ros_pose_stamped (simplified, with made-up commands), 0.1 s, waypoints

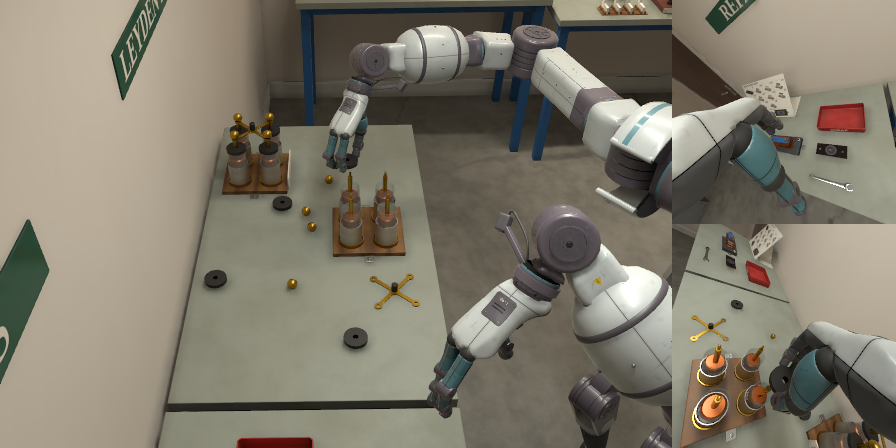R 407 -787 215, 1 -1 -100, 96 27 1, 48, tips 21 23 153, 30 92 155, 6 91 154. L 777 -31 402, 0 0 -100, -100 0 0, 119, tips 22 14 152, 30 -130 154, 6 -130 154. Base. Camera 1322 352 1243, -46 -60 -65, -79 62 -1
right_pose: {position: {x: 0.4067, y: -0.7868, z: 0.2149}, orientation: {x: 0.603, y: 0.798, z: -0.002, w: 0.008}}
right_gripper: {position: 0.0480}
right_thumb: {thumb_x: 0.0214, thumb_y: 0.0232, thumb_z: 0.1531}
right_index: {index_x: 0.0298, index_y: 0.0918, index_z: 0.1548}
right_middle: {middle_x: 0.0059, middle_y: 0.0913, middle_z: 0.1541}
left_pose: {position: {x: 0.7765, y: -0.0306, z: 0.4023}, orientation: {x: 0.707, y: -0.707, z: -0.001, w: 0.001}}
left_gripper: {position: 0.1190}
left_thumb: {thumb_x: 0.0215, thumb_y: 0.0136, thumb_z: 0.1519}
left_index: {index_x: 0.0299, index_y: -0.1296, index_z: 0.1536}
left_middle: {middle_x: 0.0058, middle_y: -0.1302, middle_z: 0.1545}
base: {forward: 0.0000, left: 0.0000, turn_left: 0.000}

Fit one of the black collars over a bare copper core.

right_pose: {position: {x: 0.4025, y: -0.7832, z: 0.2077}, orientation: {x: 0.604, y: 0.797, z: 0.002, w: -0.001}}
right_gripper: {position: 0.0339}
right_thumb: {thumb_x: 0.0223, thumb_y: 0.0363, thumb_z: 0.1514}
right_index: {index_x: 0.0295, index_y: 0.0821, index_z: 0.1533}
right_middle: {middle_x: 0.0061, middle_y: 0.0877, middle_z: 0.1532}
left_pose: {position: {x: 0.7772, y: -0.0310, z: 0.4015}, orientation: {x: 0.707, y: -0.707, z: 0.000, w: 0.000}}
base: {forward: 0.0000, left: 0.0006, turn_left: 0.001}
